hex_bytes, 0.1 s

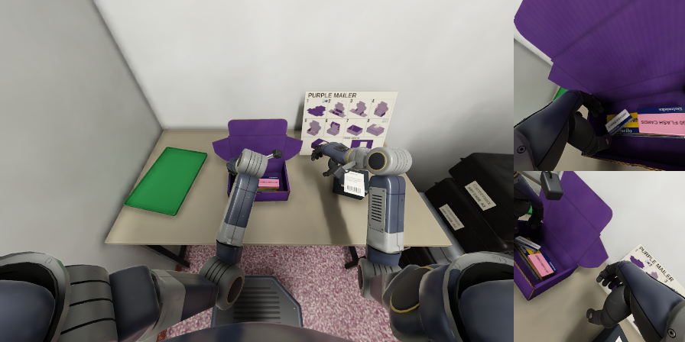R 230 480 399, -8 98 19, -38 -21 90, 55, tips 15 12 124, 21 82 125, 4 82 125, -13 83 122, -27 85 109. L -53 552 404, 0 100 2, 46 1 -89, 44, tips 15 -18 124, 24 -76 125, 7 -77 125, -10 -40 66, -21 -39 59. Base. Head 0 52. Camera 1459, 0 79 61, 100 0 0

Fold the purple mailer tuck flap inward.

8008008008008008006CE8008008008008008008008008008008008008008008007CE80F7F080B8198EB7AB7FF80D8008007F27FD8007EA800800800800800800800800800800800800
